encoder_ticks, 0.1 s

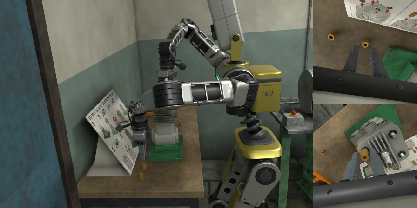R joints 139 27 -116 117 -50 73 93, 330 -76 265, 0 0 -100, 34 94 0, 23. L joints 101 35 -118 101 95 -68 63, 438 149 67, 0 0 -100, 0 -100 0, 25. Torso joints 430. Base. Camera 234 1195 616, 12 -95 -30, -99 -10 -8
3626,2352,730,3374,1473,2883,3110,23,3199,2447,710,3202,3134,1278,2765,25,430,0,0,2048

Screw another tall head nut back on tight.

3570,2373,793,3374,1432,2930,2823,23,3200,2447,710,3203,3135,1277,2764,25,430,0,0,2048
